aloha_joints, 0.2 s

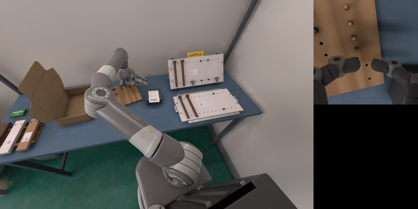R joints -42 71 -75 73 34 92 49, 733 40 72, 3 -13 -99, -21 -97 12, 17, tips 0 -21 158, 30 122 160, 0 19 160, -30 125 156. Torso joints 735. Base. Head -23 53. Camera 9 128 747, 56 -24 -79, -39 -92 0
[-0.740, 1.241, -1.309, 1.280, 0.594, 1.600, 0.852, 0.11, 0.000, -0.021, 0.158, 0.030, 0.122, 0.160, 0.000, 0.019, 0.160, -0.030, 0.125, 0.156, 0.735, 0.000, 0.000, 0.000, -0.398, 0.919]

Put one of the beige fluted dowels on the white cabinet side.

[-0.688, 1.274, -1.274, 1.181, 0.557, 1.667, 0.871, 0.11, 0.000, -0.021, 0.158, 0.030, 0.126, 0.155, 0.000, 0.019, 0.160, -0.030, 0.125, 0.156, 0.736, 0.000, 0.000, 0.000, -0.396, 0.919]
